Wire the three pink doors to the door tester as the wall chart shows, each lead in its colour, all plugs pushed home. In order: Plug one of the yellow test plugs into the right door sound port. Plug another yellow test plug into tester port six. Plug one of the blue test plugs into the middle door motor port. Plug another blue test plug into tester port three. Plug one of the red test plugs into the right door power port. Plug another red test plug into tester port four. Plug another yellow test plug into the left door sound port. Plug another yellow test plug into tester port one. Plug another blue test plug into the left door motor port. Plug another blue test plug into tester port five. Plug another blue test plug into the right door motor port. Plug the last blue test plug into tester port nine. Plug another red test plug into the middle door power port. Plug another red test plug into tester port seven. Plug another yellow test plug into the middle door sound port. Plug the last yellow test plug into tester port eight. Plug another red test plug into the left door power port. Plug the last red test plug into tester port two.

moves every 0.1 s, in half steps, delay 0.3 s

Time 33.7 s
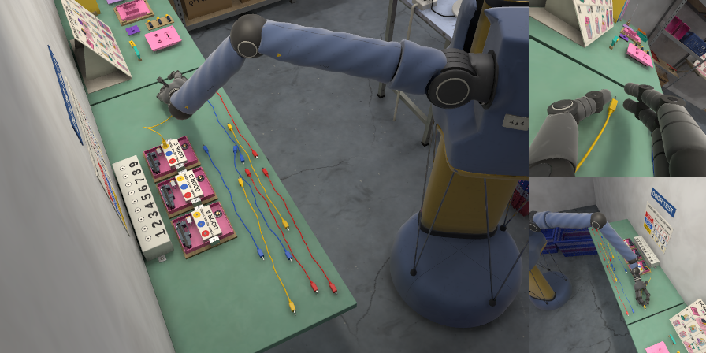C551 R378832642466540585576458550020t500478676i515520678m485520678e476713547

R506516500500504498500t500505499i500496499m500495499
R504520500500504500500t500502500i500499500m500498500
R502516500t500507498i500494498m500495498
R504512500t500501500i500499500m500499500
R504508500t500499501i500501501m500501501
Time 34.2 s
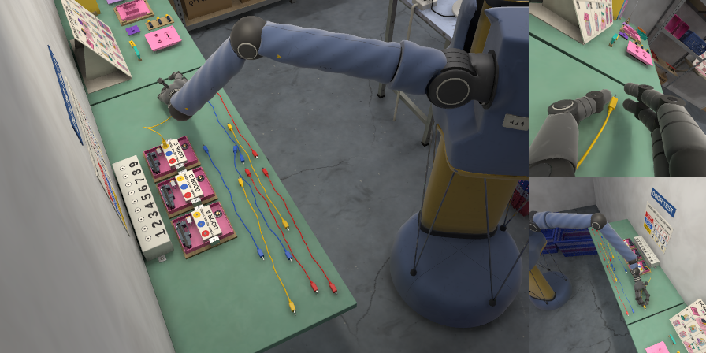C551 R378835642468541586576458549015t500481676i515518678m485518678e475716547

R502506500
R502504500
hold
Rt500499500
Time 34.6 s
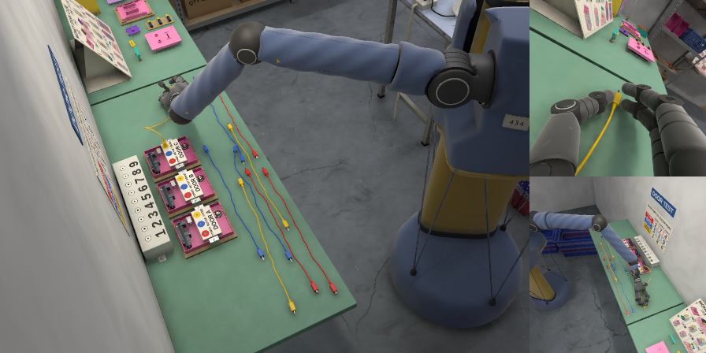C551 R378838642468541586577458548013t500482676i515517678m485517678e475719546

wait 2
Ri500509500m500485494
Rt500507501
Rt500520492i500507500m500485494
Rm500486493
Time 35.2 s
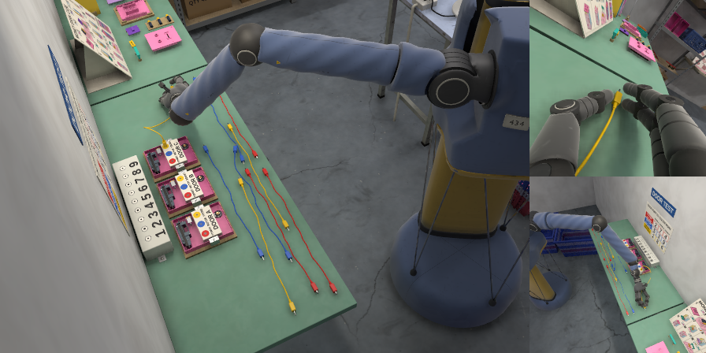C551 R378839642468540586577458548014t500481676i515518678m485518678e475719546

R502498500t500517491m500485492
Rt500512494m500481491
hold
hold
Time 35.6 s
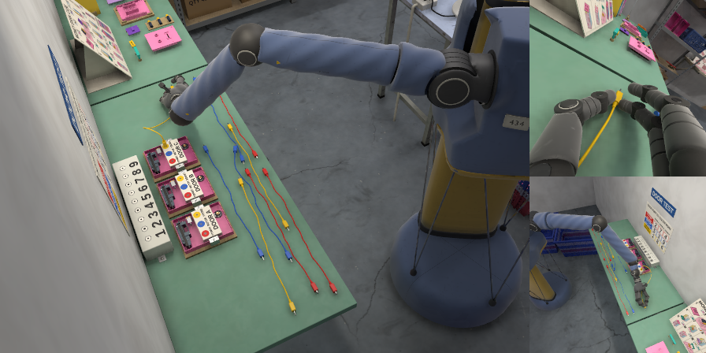C551 R378839642468541586577458548009t500488675i515526678m485513676e475719546

hold
R502476494t500511495
R501454486498502500500e505482512
R498430466488508503500e511454515
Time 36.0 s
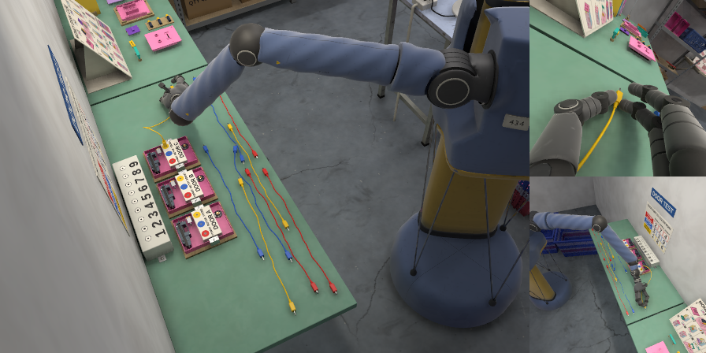C551 R378839642468541586577458548010t500488675i515526678m485513676e475719546

R497422446477516509500e515442515
R494420432469522512500
R493432421463528516500
R493440417461530516500
